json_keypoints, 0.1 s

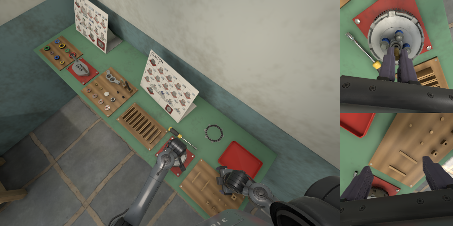R 78 -249 933, 0 0 -100, -94 34 0, 94. L 292 -91 897, 0 0 -100, 26 97 0, 12. Base. Head -23 69. Camera 211 -22 1789, 33 -14 -93, -39 -92 0
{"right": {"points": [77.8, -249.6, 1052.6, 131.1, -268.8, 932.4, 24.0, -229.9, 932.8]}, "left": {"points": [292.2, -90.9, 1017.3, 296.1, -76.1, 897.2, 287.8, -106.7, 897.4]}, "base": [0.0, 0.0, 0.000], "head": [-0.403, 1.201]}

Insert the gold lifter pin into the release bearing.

{"left": {"points": [292.7, -92.2, 1013.9, 295.1, -83.0, 893.8, 289.9, -102.5, 893.9]}, "base": [-0.2, 0.0, 0.000]}
